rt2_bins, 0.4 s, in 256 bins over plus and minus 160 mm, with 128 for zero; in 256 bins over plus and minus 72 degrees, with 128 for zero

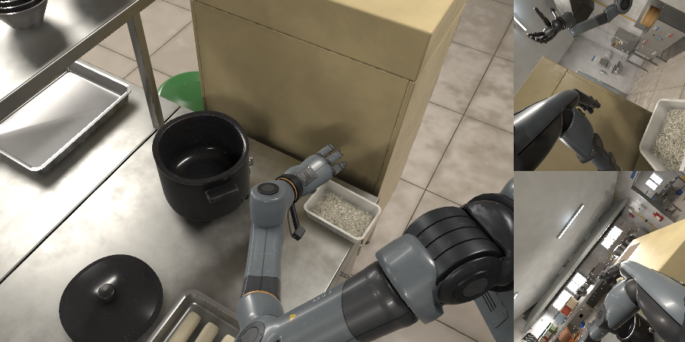R 463 -73 651, -22 97 6, 97 22 7, 96, tips 17 -13 122, 29 106 124, 6 107 125, -18 107 121. L 482 228 206, 56 -32 -76, -21 84 -50, 96, tips 17 13 122, 29 -106 123, 6 -107 125, -18 -107 121. Camera -169 526 1120, 60 -13 -79, -22 -97 -1

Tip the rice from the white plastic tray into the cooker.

0 128 128 128 128 128 128 0 128 128 128 128 128 128 128 128 128 128 128 128 108 125 97 118 158 134 0 128 128 128 128 128 128 128 128 128 128 128 128
